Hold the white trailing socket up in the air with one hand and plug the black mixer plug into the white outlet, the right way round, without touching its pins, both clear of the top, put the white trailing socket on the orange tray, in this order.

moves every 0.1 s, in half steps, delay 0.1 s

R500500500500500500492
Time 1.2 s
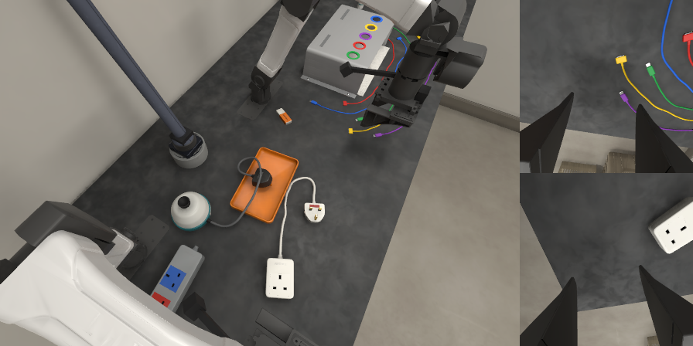C561 R493627236500600501551499586075 L568629362499600499551501586075

R501496515496500495500 L488498483495504497500
R501490540489500487500 L468494454485512494500
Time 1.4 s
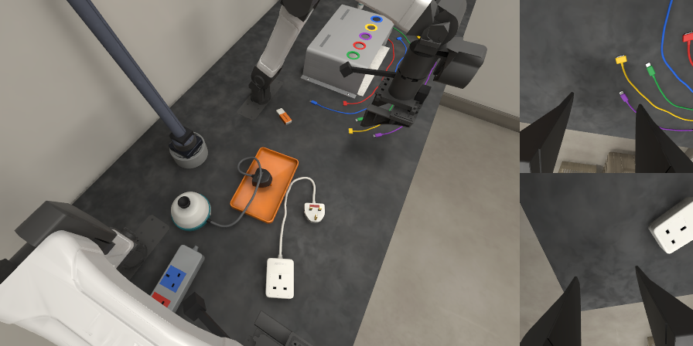C561 R493627236500600501551499586067 L568629362499600499551501586075

R502488571484502476500 L446492421477522489500
R504482602478502465500 L425492388470532485500
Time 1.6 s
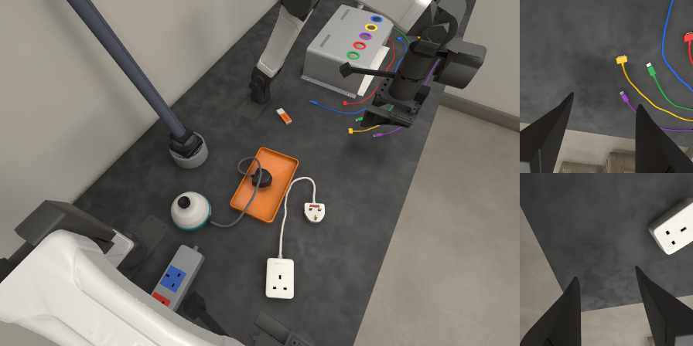C561 R492628238500600501551499586067 L567630360499600498553502585075

R513476622473502456500 L412486361462540481500
R519480628471504451500 L410484349457542478500
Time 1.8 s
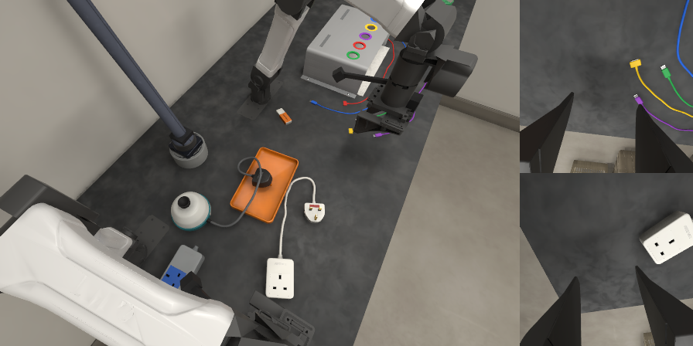C561 R491627247507600497549500587067 L560629353501600493561505579075

R523488627472508448500 L413488345457542478500
R523496627472510448500 L414494343458540480500
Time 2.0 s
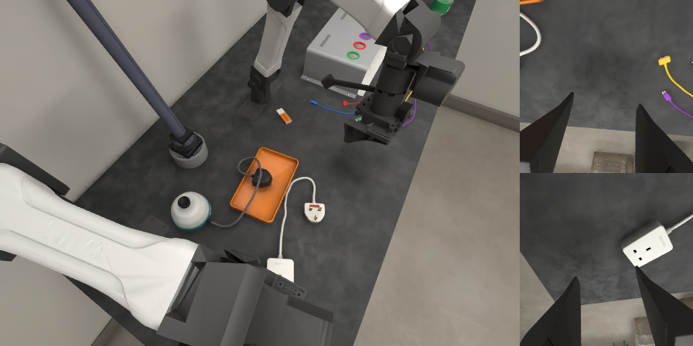C561 R491625257517598492547500588067 L554629343504599485569508571075

R525498627474512447500 L414496343458540480500
R525494627474514447500 L414496343458540480500
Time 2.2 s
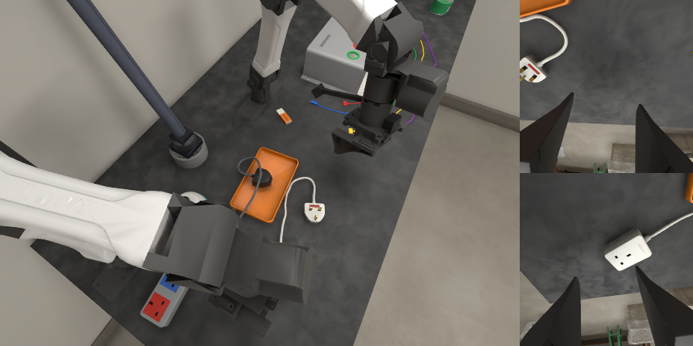C561 R491626266526596487545500589067 L548629334506597477577510563075

R525492627474514446500 L413506345458542482500
R522492625475516445500 L414522347463546483500
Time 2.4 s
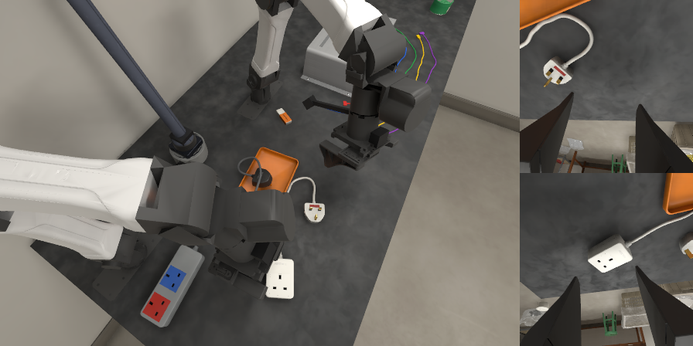C561 R492626276535592483544500590067 L541630325506595470583512555075

R520502624474518447500 L418530348465546482500
R518516625473518450500 L422536347466546480500
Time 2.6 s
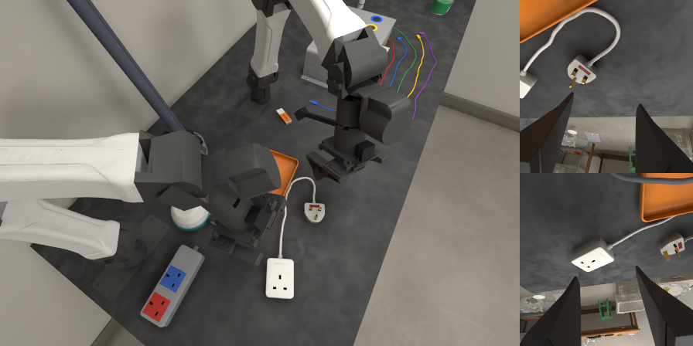C561 R492626286544587479543500590067 L535630316506592462588512545075

R523518627475520449500 L424540342467546477500
R530514629477520444500 L424538335465546476500
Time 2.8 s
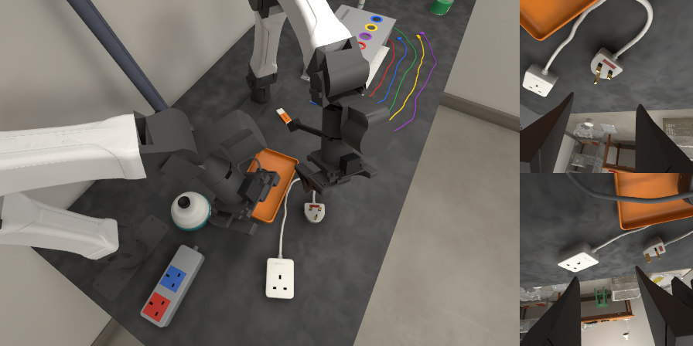C561 R492627295552582475542501591067 L530632307505589455593512535075

R534522630479520444500 L419534333461546477500
R531530627479520444500 L414528328455548479500
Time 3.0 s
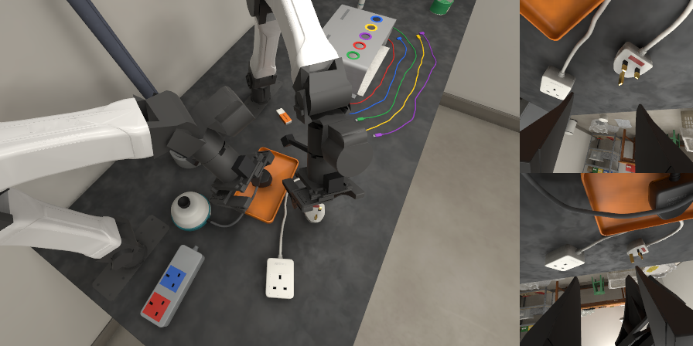C561 R493628305559576471542501591067 L523635298503587451596510525075

R526532618480518446500 L414526330454546482500
R522532604481516449500 L417526338454546482500
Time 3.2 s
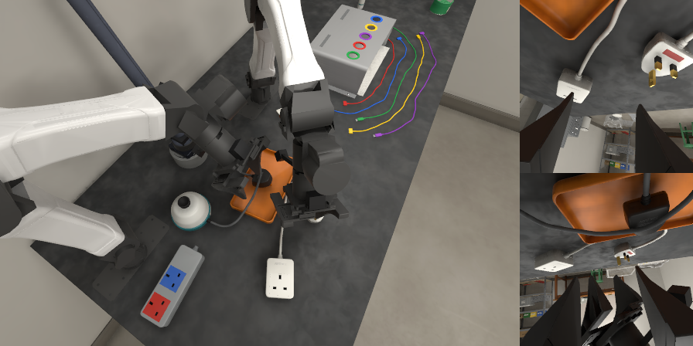C561 R493632313564569467543503590067 L517638289501583444599509514075

R521522590485514454500 L429524355459540484500
R523510575491512459500 L441520378464534487500
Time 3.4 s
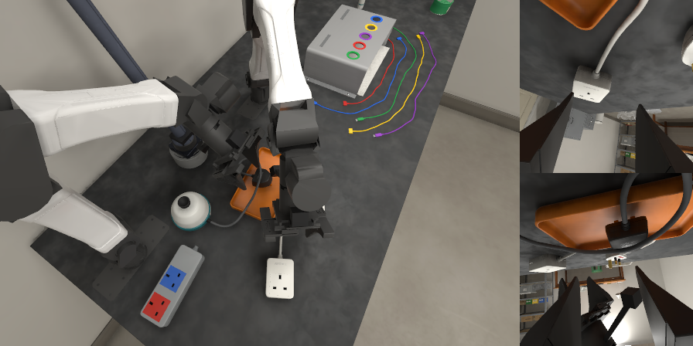C561 R493636320569562463544505590067 L512641281498579438600506505075

R521502552493510466500 L458510406471526489500
hold
